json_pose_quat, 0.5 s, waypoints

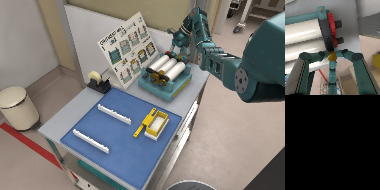R 644 -150 158, 8 -13 -99, -22 -97 11, 19, tips 0 -19 149, 16 9 150, -14 8 149. Base. Camera -151 412 825, 64 -27 -72, -39 -92 0
{"arm": {"position": [0.644, -0.150, 0.158], "rotation": [0.058, 0.991, -0.110, 0.046], "gripper": 0.019, "thumb": [0.000, -0.019, 0.149], "index": [0.016, 0.009, 0.150], "middle": [-0.014, 0.008, 0.149]}, "base": [0.000, 0.000, 0.000]}

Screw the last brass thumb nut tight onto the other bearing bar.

{"arm": {"position": [0.645, -0.149, 0.159], "rotation": [0.021, 0.786, -0.614, 0.071], "gripper": 0.005, "thumb": [0.000, -0.014, 0.146], "index": [0.009, 0.005, 0.147], "middle": [-0.007, 0.005, 0.146]}}
